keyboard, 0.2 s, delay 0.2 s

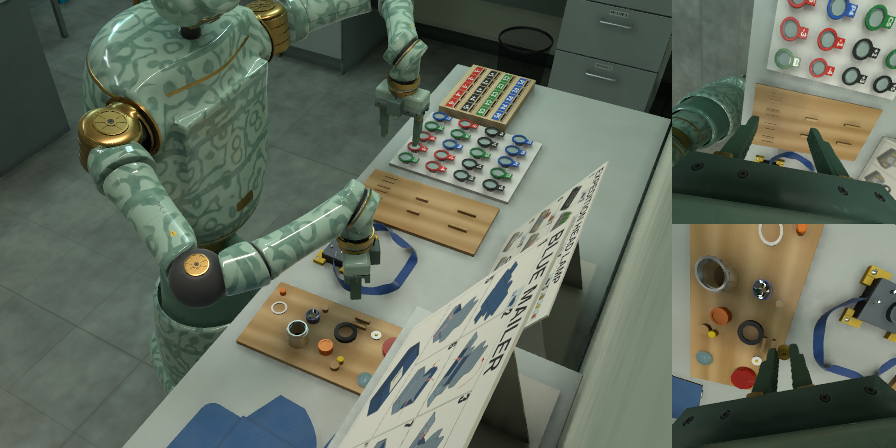R 21 971 866, 1 100 -1, -5 1 100, 17. L 131 897 1263, 0 100 0, 86 0 -50, 68. Base. Camera 1049, -1 68 73, 100 2 0

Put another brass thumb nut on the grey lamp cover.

R> a12 f4 w46 q24 x8
